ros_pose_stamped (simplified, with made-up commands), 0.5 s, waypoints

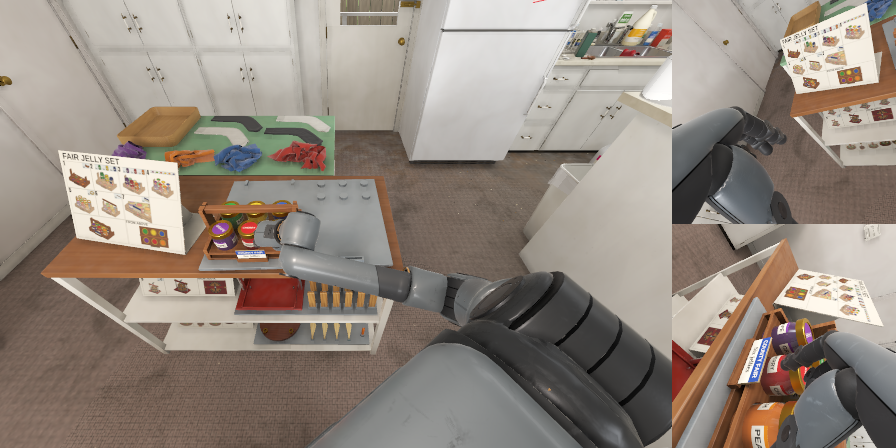R 594 -170 128, 40 -32 -86, 70 71 6, 70, tips 16 -13 122, 29 103 124, 6 44 75, -13 41 67. L 416 421 445, 0 0 -100, -100 0 0, 96, tips 17 13 122, 29 -106 123, 6 -107 125, -18 -107 121. Base. Head -35 46. Camera 116 -46 690, 57 -40 -72, -57 -82 0
right_pose: {position: {x: 0.5938, y: -0.1699, z: 0.1276}, orientation: {x: 0.375, y: 0.888, z: -0.074, w: 0.255}}
right_gripper: {position: 0.0699}
right_thumb: {thumb_x: 0.0164, thumb_y: -0.0129, thumb_z: 0.1218}
right_index: {index_x: 0.0288, index_y: 0.1032, index_z: 0.1245}
right_middle: {middle_x: 0.0056, middle_y: 0.0437, middle_z: 0.0748}
right_ring: {ring_x: -0.0131, ring_y: 0.0405, ring_z: 0.0667}
left_pose: {position: {x: 0.4156, y: 0.4209, z: 0.4449}, orientation: {x: 0.707, y: -0.707, z: 0.000, w: 0.000}}
left_gripper: {position: 0.0960}
left_thumb: {thumb_x: 0.0168, thumb_y: 0.0126, thumb_z: 0.1220}
left_index: {index_x: 0.0291, index_y: -0.1060, index_z: 0.1235}
left_middle: {middle_x: 0.0056, middle_y: -0.1069, middle_z: 0.1246}
left_ring: {ring_x: -0.0180, ring_y: -0.1070, ring_z: 0.1210}
base: {forward: 0.0000, left: 0.0000, turn_left: 0.000}
head: {pan: -0.606, tilt: 0.804}

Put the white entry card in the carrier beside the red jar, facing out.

right_pose: {position: {x: 0.5463, y: -0.2613, z: 0.1576}, orientation: {x: 0.454, y: 0.887, z: -0.030, w: 0.082}}
right_gripper: {position: 0.0700}
right_thumb: {thumb_x: 0.0165, thumb_y: -0.0129, thumb_z: 0.1221}
right_index: {index_x: 0.0288, index_y: 0.1053, index_z: 0.1243}
right_middle: {middle_x: 0.0056, middle_y: 0.0437, middle_z: 0.0749}
right_ring: {ring_x: -0.0132, ring_y: 0.0405, ring_z: 0.0668}
left_pose: {position: {x: 0.4158, y: 0.4210, z: 0.4449}, orientation: {x: 0.707, y: -0.707, z: 0.000, w: 0.000}}
head: {pan: -0.605, tilt: 0.803}
